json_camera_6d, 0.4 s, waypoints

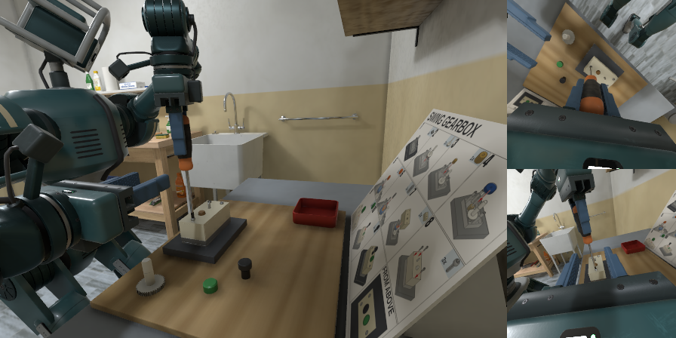R -157 19 377, 36 -27 89, 93 5 -36, 46. L -132 -42 474, 4 96 27, -10 -27 96, 29. Base. Camera 1159, -6 -96 -26
{"right": {"position": [-0.157, 0.019, 0.377], "rotation": [-0.051, -0.962, -0.269, 0.930, 0.052, -0.363], "gripper": 0.046}, "left": {"position": [-0.132, -0.042, 0.474], "rotation": [-0.995, 0.064, -0.081, -0.096, -0.267, 0.959], "gripper": 0.029}, "base": [0.000, 0.000, 0.000]}

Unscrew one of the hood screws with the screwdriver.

{"right": {"position": [-0.157, 0.019, 0.376], "rotation": [-0.052, -0.964, -0.261, 0.931, 0.048, -0.362], "gripper": 0.046}, "left": {"position": [-0.130, -0.036, 0.473], "rotation": [-0.531, 0.238, -0.813, -0.846, -0.099, 0.524], "gripper": 0.001}, "base": [0.000, 0.000, 0.001]}
